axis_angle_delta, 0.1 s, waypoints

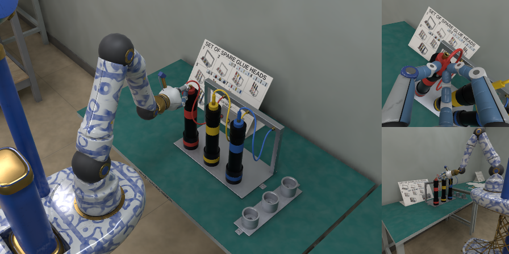R 561 164 1061, 89 29 -35, 30 -95 -4, 7, tips 0 -17 147, 9 6 145, -5 6 145. Base. Camera -322 -867 2132, 49 55 -68, 74 -67 0

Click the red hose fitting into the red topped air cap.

position: 3.0 0.9 2.4; rotation: 0.18 -0.98 0.04 13.9; gripper: 0.1; thumb: 0.0 0.6 -0.2; index: -0.3 -0.3 -0.2; middle: 0.4 -0.5 -0.3
base: 0.0 0.0 0.0
